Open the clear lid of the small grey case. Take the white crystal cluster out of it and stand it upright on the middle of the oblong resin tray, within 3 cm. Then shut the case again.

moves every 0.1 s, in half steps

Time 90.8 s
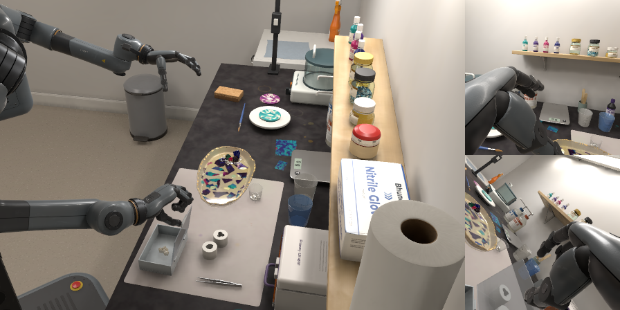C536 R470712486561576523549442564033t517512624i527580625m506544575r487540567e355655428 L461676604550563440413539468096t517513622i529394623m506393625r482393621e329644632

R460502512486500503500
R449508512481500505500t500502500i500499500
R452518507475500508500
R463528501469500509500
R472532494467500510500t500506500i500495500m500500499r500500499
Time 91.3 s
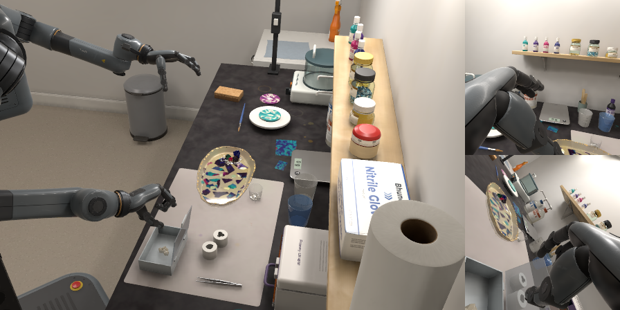C536 R458717486556583504553461576031t517514624i526579625m506544575r487540567e347652431 L461676604550563440413539468096t517513622i529394623m506393625r482393621e329644632

R477536491469500509500t500503500i500497500m500500499r500499500
R479542491469500509500t500505499i500494499r500500499
R484550492471500509500t499500500i500499500m500500501r500500501
R493556496477500506500i500501500m500500501
R500554498484500504500
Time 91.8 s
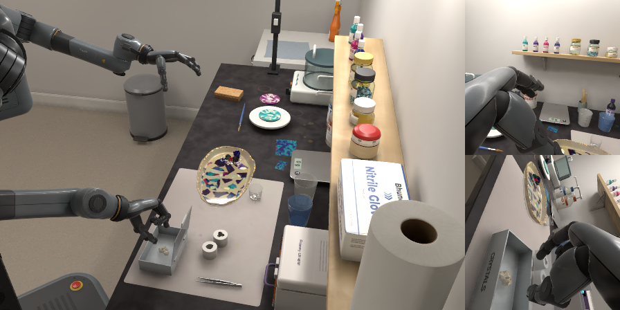C536 R454730484550585482554485583026t517517624i526575625m506544575r487540567e346655435 L461676604550563440413539468096t517513622i529394623m506393625r482393621e329644632

R504544499491500504500i500501500
R504530499495500503500
hold
R500502500
hold
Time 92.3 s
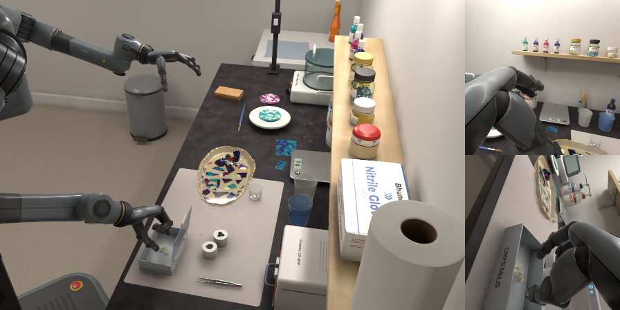C536 R455735484549585479555489583027t517517624i526576625m506544575r487540567e348658438 L461676604550563440413539468096t517513622i529394623m506393625r482393621e329644632

hold
R503514497500502500500
R505530495t500502500i500498500
R505534497t501505500i500496500m500500499r500500499
R503530497t500502500i500498500m500500499
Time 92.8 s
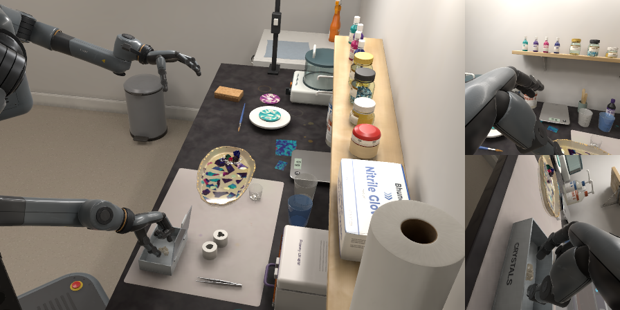C536 R456741483548585479555489583023t517519624i526574625m506544575r487540567e349661441 L461676604550563440413538468096t517513622i529394623m506393625r482393621e329644632

R500522500t500504500i500497500
R500516500t500499500i500501500m500500501
R500510498i500501500m500500501
Rt500499500i500501500r500500501
Rt500499500
Rt500503500i500498500
R500500500t500505500i499495500
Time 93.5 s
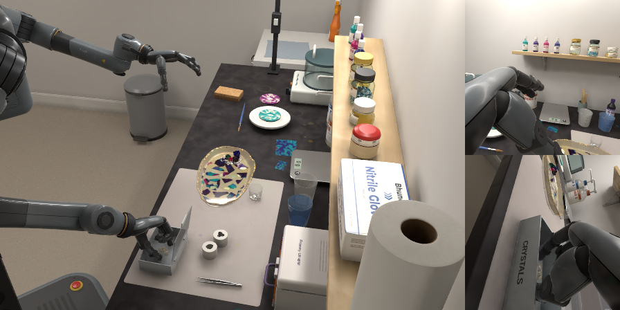C536 R455744483548585479555489583022t516521624i526573625m506544575r487540567e349662443 L461676604550563440413539468096t517513622i529394623m506393625r482393621e329644632

hold
Rt500505500i499495500
Rt500504500i499495500
Rt500504500
Rt500504500i499495500
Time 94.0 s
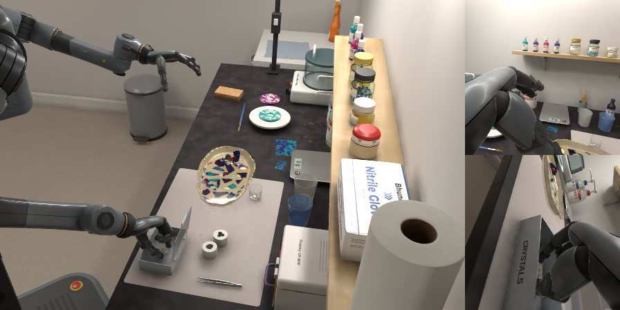C536 R456744483548585479555489583011t517527624i525566625m506544575r487540567e349662443 L461676604550563440413539468096t517513622i529394623m506393625r482393621e329644632

Rt500504500i499495500
Rt500504500i499495500
Rt500505500i499495500
Rt500501500i500498500
Rt501504499i500496499m500500499r500500499
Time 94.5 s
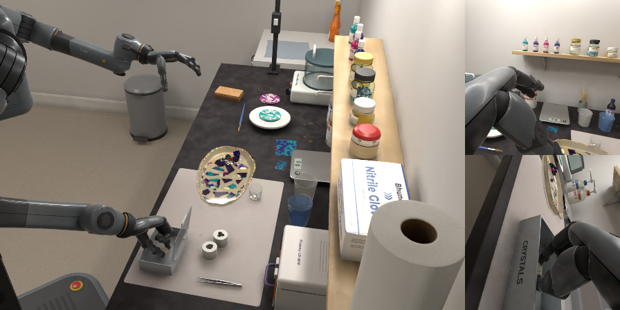C536 R456744483548585479555489583004t516532624i525561626m506544575r487540567e349662443 L461676604550563440413539468096t517513622i529394623m506393625r482393621e329644632

Rt501508498i499492497m500500497r500500497
Rt502511497i499490496
Rm500500497r500500497
Rt502511497i499489497m500500497r500500497
Rm500500497r500500497
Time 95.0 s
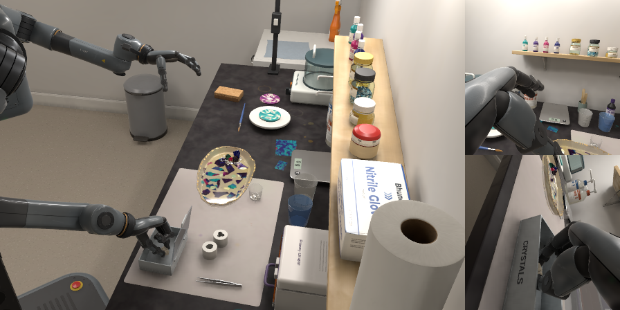C536 R456744483548585479555489583002t516533623i525560625m506544571r487540563e349662443 L461676604550563440413539468096t517513622i529394623m506393625r482393621e329644632

Ri499489496m500500497r500500497
Rt503510497m500500497r500500497
R500498500
R498480500m500500497r500501497
R497460503
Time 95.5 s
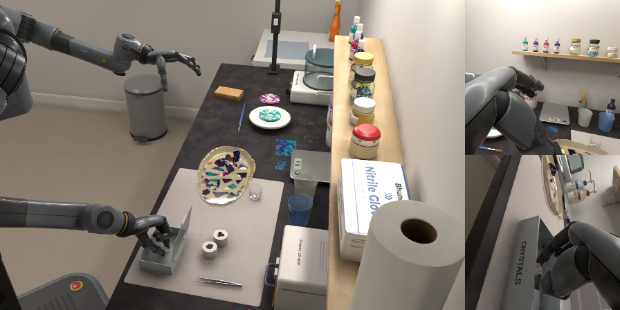C536 R456742483548585479555489583002t515533623i525559625m506544567r487541559e349661442 L461676604550563440413538468096t517513622i529394623m506393625r482393621e329644632

R496444509m500500497
R501436522m500501498r500501499
R511448553500496500500
R523468585500494500500
R530482600500494500500
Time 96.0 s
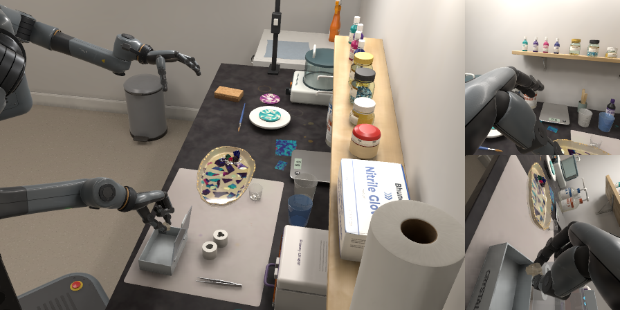C536 R457729494549585480553489584002t515533623i525559625m506545564r487542557e352661439 L460676604550563440413539468096t517513622i529394623m506393625r482393621e329644632

R535490601500492500500
R539496595500492500500
R545498594500490500500
R549502593500490500500
R553506590500490500500
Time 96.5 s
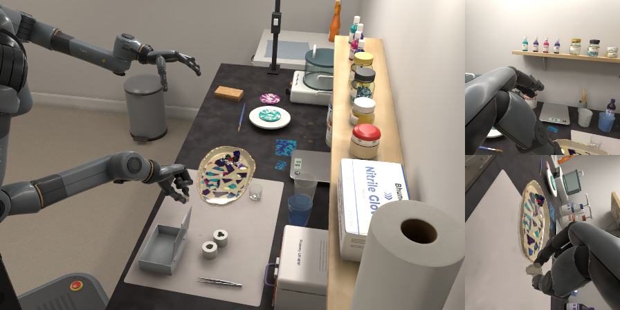C536 R469728521551585483547489588002t515533623i525559625m506545564r487542557e369673451 L461676604550563440413539468096t517513622i529394623m506393625r482393621e329644632

R553508592502490500500
R553508592502490500500
R553506590500488500500e587512547
R553506590500488500500t504510497m500500499r500501499e593504543
R551512582502490501500e581498553
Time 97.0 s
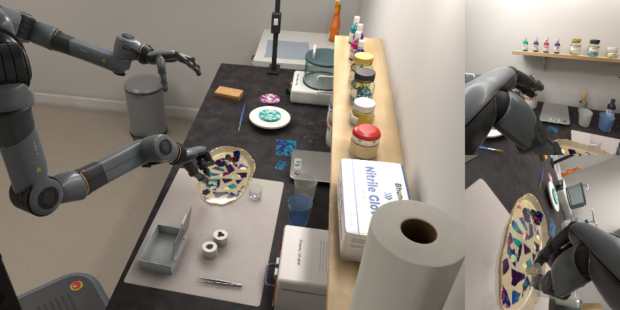C536 R484730547552584488538490592002t515533623i525559625m506545564r486542557e392678465 L461676604550563440413539468096t517513622i529394623m506393625r482393621e329644632

R547520577502492501500e566496560
R539528569502494500500e562492553
R530536557502494500500e552488545
R522536538e539488536
R512532524e528490524
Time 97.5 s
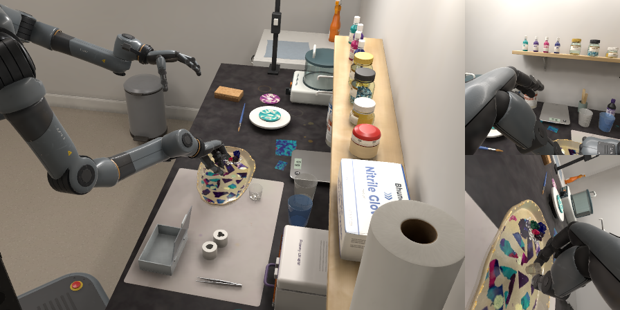C536 R494738564553585492532489594002t516533623i525559625m506545563r486543556e408676479 L461676604550563440413538468096t517513622i529394623m506393625r482393621e329644631

R507518511e515496513
R500506502
hold
R500500498
hold
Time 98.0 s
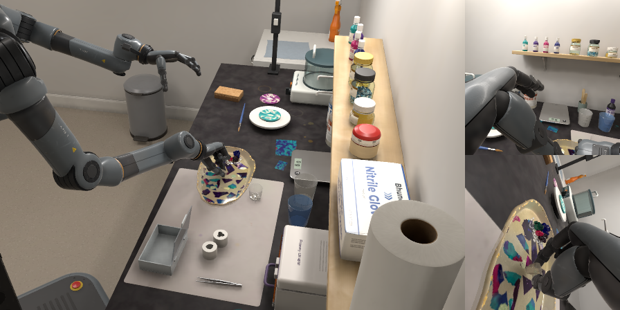C536 R495740565553585492532489594002t516533623i525559625m506545563r486543556e410675481 L461676604550563440413539468096t517513622i529394623m506393625r482393621e329644632

hold
hold
R502500500
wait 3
R500502498
R500506498
